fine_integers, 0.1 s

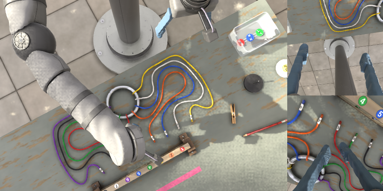R 681 -54 52, 0 0 -100, 86 -51 0, 22. L 387 151 229, 0 0 -100, 3 -100 0, 124. Camera 647 -3 877, -13 2 -99, 16 99 0
68056,-5361,5155,-27265,-15591,70,2181,38738,15095,22905,31397,411,-7,12400

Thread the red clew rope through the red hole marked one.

68069,-5258,2727,-27447,-15276,59,2181,38739,15098,22903,31397,412,-9,12400
